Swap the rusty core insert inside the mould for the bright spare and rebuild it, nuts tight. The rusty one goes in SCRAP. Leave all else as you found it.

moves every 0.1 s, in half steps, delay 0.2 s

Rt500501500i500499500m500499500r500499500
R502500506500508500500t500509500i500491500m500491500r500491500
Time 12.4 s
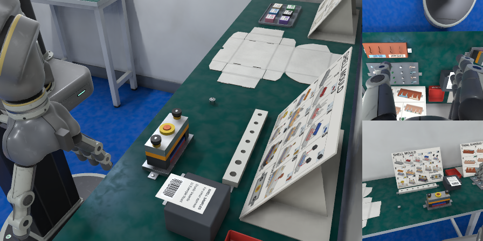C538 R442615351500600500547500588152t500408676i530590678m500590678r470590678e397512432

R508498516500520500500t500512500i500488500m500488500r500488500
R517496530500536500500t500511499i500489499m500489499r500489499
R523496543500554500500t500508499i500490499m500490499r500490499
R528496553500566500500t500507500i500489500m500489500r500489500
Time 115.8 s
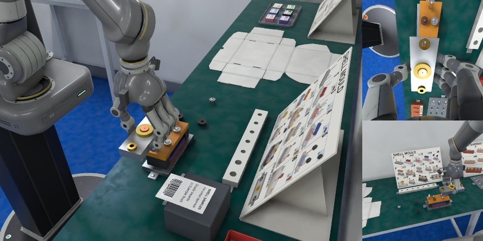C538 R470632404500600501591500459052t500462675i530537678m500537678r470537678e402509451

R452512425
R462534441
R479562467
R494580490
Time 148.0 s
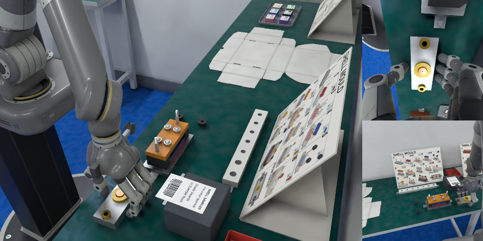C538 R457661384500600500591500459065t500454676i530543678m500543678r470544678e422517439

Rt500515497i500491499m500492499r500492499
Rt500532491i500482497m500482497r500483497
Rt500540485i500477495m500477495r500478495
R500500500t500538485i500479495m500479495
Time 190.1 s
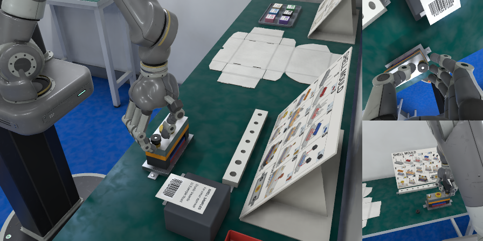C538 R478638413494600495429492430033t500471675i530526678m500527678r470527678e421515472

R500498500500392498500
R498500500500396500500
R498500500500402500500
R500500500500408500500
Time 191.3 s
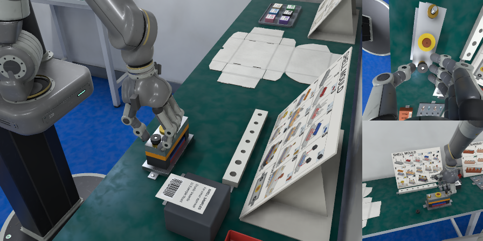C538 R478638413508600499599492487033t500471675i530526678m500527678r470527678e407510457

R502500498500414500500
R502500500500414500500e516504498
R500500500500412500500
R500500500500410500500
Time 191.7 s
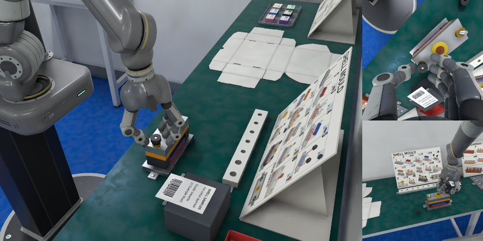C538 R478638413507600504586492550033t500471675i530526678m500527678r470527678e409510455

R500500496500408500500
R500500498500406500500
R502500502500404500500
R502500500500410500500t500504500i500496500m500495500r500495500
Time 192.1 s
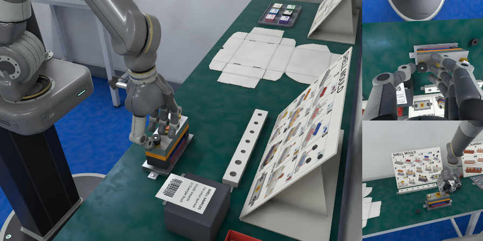C538 R478638412503600507533492594033t500471675i530526678m500527678r470527678e411511453

R500502500500440502500
R500502500500470500500i500496500r500495500
R500500500500484500500t500504500i500496500m500497500r500497500
R500500500500486500500t500507498i500497499m500496499r500497499
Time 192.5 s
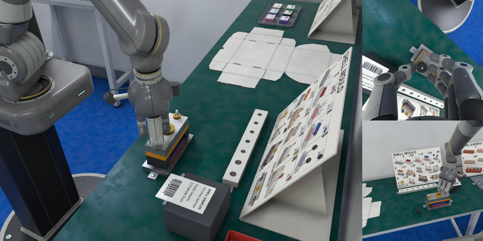C538 R478639413498600508479492597026t500474675i530523678m500523678r470523678e413512452

R500500500500486500500t500521491i500490496m500488496r500490496
R500500500500486500500t500533484i500484494m500481493r500483494
R500500502500486500500t500529486i500488495m500482493r500487495
R500498504500486500500t500526488i500493498m500479493r500492498
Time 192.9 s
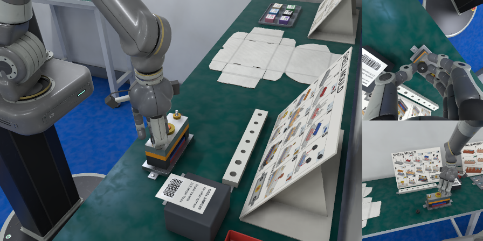C538 R478639412497600508468492594022t500477674i530516675m500522678r470515676e413512451

R498498508500486500500t500520491i500500501m500482494r500499500
R498498508500484500500t500515494i500503502m500484495r500503502
R498498506500484500500t500512496i500505503m500486496r500506503
R498500506500486500500t500509498i500506503m500488497r500507503
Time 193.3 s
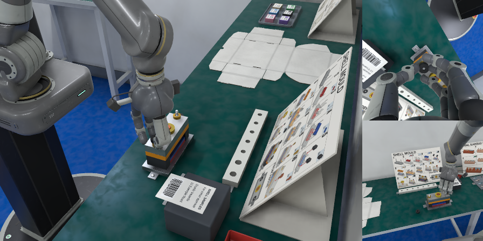C538 R479639412497600507457492590021t500480674i530507673m500524678r470505673e414512451

R498500506500486500500t500507498i500506502m500489497r500506502e494500492
R498502506500484500500t500505499i500505502m500491498r500505502e487500478
R498502504500486500500t500503499i500505501m500493498r500505501e485500472
R498500504500492500500t500502499i500504501m500494499r500504501
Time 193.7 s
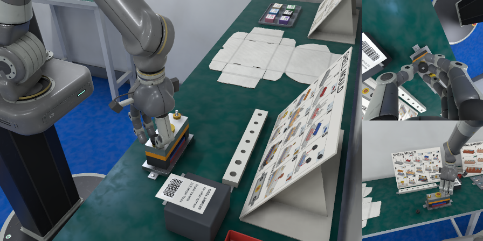C538 R479639412496600507447492584022t500478675i530514676m500523678r470513676e412512449

Rt500502499
Rt500504498m500493498
Rt500509497i500498500m500492498r500498500
R500502502502504500500t500513496i500496499m500491497r500496499
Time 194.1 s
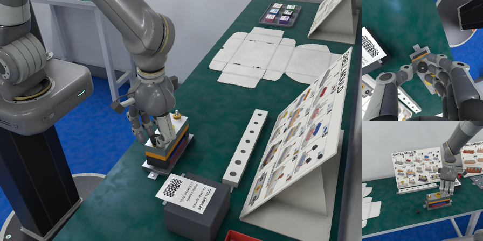C538 R478638412496600506443493581023t500475676i530518677m500522678r470517677e411512447

R500502502502540500500t500514496m500490497
R498500502500582500500t500512496
R498500502500600500500t500509497m500491497
R498502504500604500500t500507498i500501501m500492498r500501501
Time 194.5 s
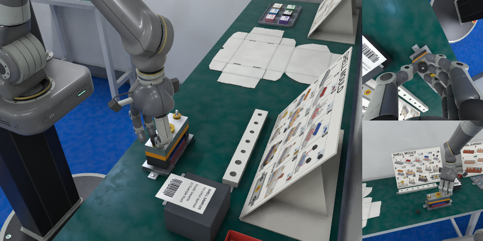C538 R478638412498600507470492595022t500477675i530515676m500523679r470514676e411512447

R498502504500602500500t500505499i500502501m500493498r500502501
R498500504502596500500t500504499i500503501r500503501
R500500502502594500500t500503499m500494498
R500502502500594500500t500502499i500503500r500503500
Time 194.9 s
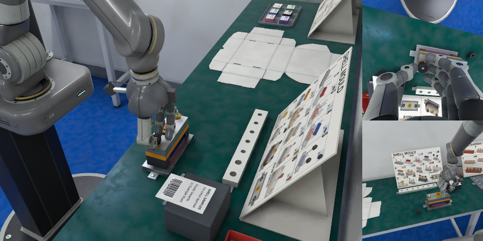C538 R478638412504600507543492590023t500476676i530516677m500522679r470515677e408511449

R500502504500590500500m500495498
R500500502500588500500t500504499i500501500m500495498r500501500
R500500500500586500500t500507498i500499500m500494498r500499500
R500502502500586500500t500512496i500496499m500491497r500496499
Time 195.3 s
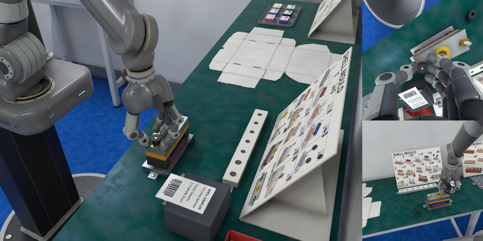C538 R478639413507600503591492541023t500475676i530519677m500522678r470518677e406510451

R500502502500586500500t500515495i500495499m500489497r500495499
R500500500500584500500t500513496
R502500502500582500500t500510497i500499500m500491498r500499500
R502500500500582500500t500506498i500501501m500492498r500501501
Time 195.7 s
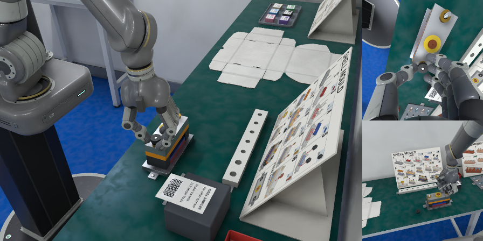C538 R478639413507600498597492477022t500478675i530515676m500523678r470513676e405510453

R502500500500584500500t500504499i500503501m500493498r500503501
R502500500498586500500t500502499i500503501r500504501
R502500500498586500500t500501499i500503500m500494498
R502502500500588500500t500501500i500503501
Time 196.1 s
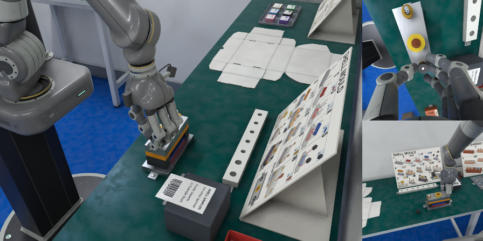C538 R478639413505600494563492423023t500477676i530516677m500523679r470515677e406510454

R500502500500592500500t500502499i500502500
R500500500500594500500t500505499i500499500m500493498r500499500
R500500500500596500500t500508498i500498499m500492498r500498499
R500502500500598500500t500509497i500497499e524506513
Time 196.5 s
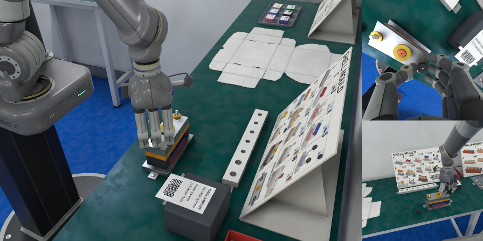C538 R478639413500600492499492400023t500476676i530519677m500522678r470517677e409510455

R500502498500602500500t500507498
R500500498500606500500i500499500
R500500498500610500500t500505499
R500500498500612500500i500501501m500493498r500501501
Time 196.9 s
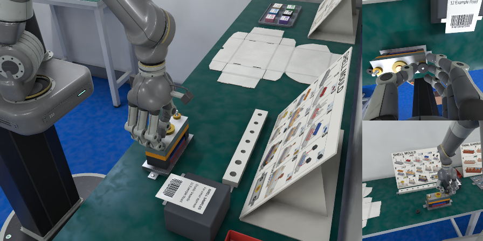C538 R479639413494600495429492430022t500477676i530516677m500522679r470515677e414512458

R498502500500614500500t500504498
R498502500500614502500t500504499m500494499
R498500500500614502500t500503499i500502500r500501500
R500500500500614500500m500495498
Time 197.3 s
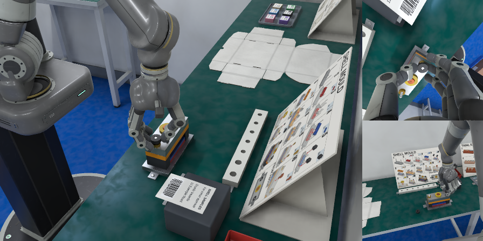C538 R478639413492600501401492510023t500476676i530517678m500522679r470516677e418513460

R498502500500612500500t500503499
R498502500500590500500t500504499m500495498e513506520
R498502500500560502500t500506499i500499500m500494499r500499500e525512539
R498502500500546502500t500509497i500497499m500493498r500498499e542524563
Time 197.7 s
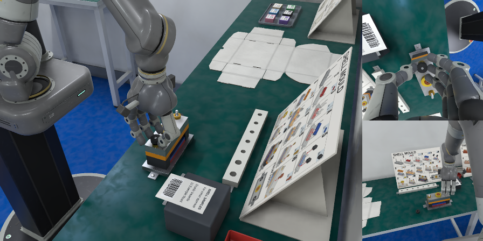C538 R478639413495600507439492579023t500475676i530519677m500522678r470517677e421514463

R500502500500542500500m500493498e550534575
R498502502500542500500t500508498r500499500e554542576
R498502502500542500500t500504499i500501500m500496499e558550576
R498502502500542500500t500501500m500499500r500501500e562562576
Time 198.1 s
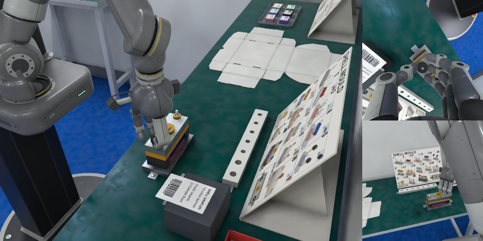C538 R478639412498600508469492595022t500476676i530516677m500522679r470516677e431521478

R498502502500542500500t500499500i500503501m500501500r500502500e566574574
R498502500500544502500t500497500i500504500m500503500r500504500e568586570
R498502500500544502500t500496499i500505500m500504499r500505500e570598562
R500502500500536500500t500496499i500506500m500505499r500508500e557590546
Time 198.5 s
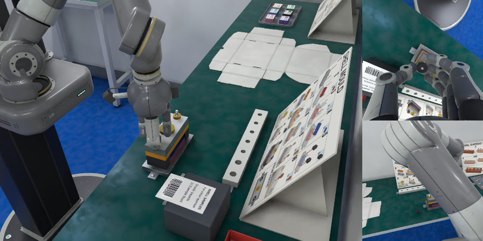C538 R478639413500600508503492600026t500474676i530519677m500523679r470517677e445537494

R500502500502520500500i500505501m500503500r500507501
Rt500499500i500504501
Rr500503501
R500500498500498500500
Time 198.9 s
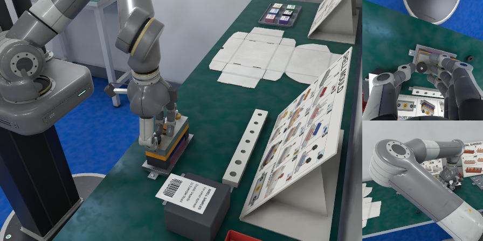C538 R478639413502600508521492598034t500470675i530525678m500527678r470525678e452548500

R500500500500480500500i500501500
R500500500500436500500
R500498500500400500500
R500496500500386500500
